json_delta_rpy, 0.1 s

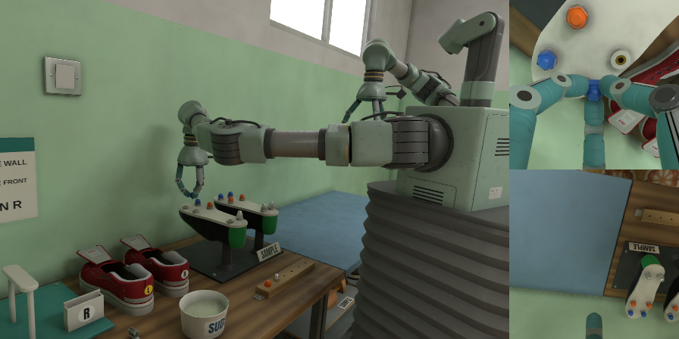R 379 -59 444, 0 0 -100, 0 100 0, 142, tips 0 -82 147, 71 41 147, -71 41 147. L 584 457 215, -1 -2 -100, -99 -10 1, 12, tips 0 14 146, 12 -7 146, -12 -7 146. Base. Camera -408 834 483, 84 -51 -17, -50 -86 6

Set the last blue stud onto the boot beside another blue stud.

{"right": {"position": {"x": 0.2, "y": -0.3, "z": 0.0}}, "left": {"position": {"x": 2.4, "y": 0.9, "z": -0.4}, "rotation": {"roll": -0.4, "pitch": -0.3, "yaw": 1.3}, "grip": 0.00}}
